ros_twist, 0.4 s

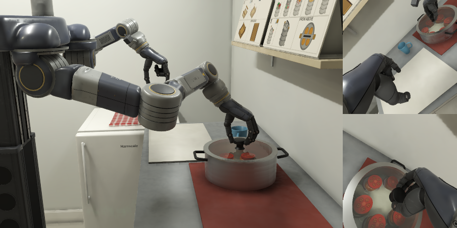R 615 -33 131, 0 0 -100, 98 -18 0, 34, tips 14 23 124, 21 71 125, 4 72 125, -12 65 122, -28 67 109. L 361 272 273, 0 0 -100, -98 18 0, 36, tips 15 -12 125, 15 -81 126, 6 -43 74, -10 -40 66, -21 -39 60. Base. Camera 358 -1072 490, 4 97 -25, 100 -5 -2

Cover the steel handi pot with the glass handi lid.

right_twist: {linear: {x: 0.000, y: 0.000, z: 0.002}, angular: {x: 0.00, y: 0.00, z: 0.00}}
right_gripper: {position: 0.042}
right_thumb: {thumb_x: -0.003, thumb_y: -0.048, thumb_z: 0.008}
right_index: {index_x: 0.001, index_y: 0.036, index_z: 0.007}
right_middle: {middle_x: 0.000, middle_y: 0.025, middle_z: 0.003}
right_ring: {ring_x: 0.000, ring_y: 0.013, ring_z: 0.000}
right_little: {little_x: 0.000, little_y: 0.014, little_z: 0.000}
left_twist: {linear: {x: 0.000, y: 0.000, z: 0.000}, angular: {x: 0.00, y: 0.00, z: 0.00}}
left_gripper: {position: 0.036}
left_thumb: {thumb_x: 0.000, thumb_y: 0.000, thumb_z: 0.000}
left_index: {index_x: 0.000, index_y: 0.000, index_z: 0.000}
left_middle: {middle_x: 0.000, middle_y: 0.000, middle_z: 0.000}
left_ring: {ring_x: 0.000, ring_y: 0.000, ring_z: 0.000}
left_little: {little_x: 0.000, little_y: 0.000, little_z: 0.000}
cmd_vel: {linear: {x: 0.000, y: 0.000}, angular: {z: 0.000}}
